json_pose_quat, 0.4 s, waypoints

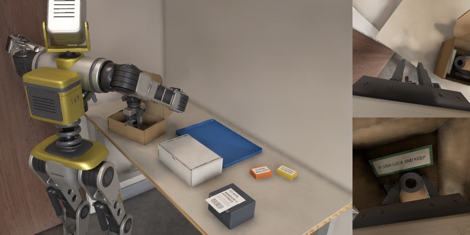R 385 -60 15, 0 0 -100, 97 -23 0, 55. L 379 178 133, 39 -5 -92, -17 -99 -2, 31. Base. Camera -962 -825 865, 82 33 -46, 38 -93 1
{"right": {"position": [0.385, -0.060, 0.015], "rotation": [0.001, 0.785, 0.620, 0.000], "gripper": 0.055}, "left": {"position": [0.379, 0.178, 0.133], "rotation": [0.007, 0.976, -0.084, 0.198], "gripper": 0.031}, "base": [0.000, 0.000, 0.000]}

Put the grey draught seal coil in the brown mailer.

{"right": {"position": [0.385, -0.060, 0.013], "gripper": 0.070}}
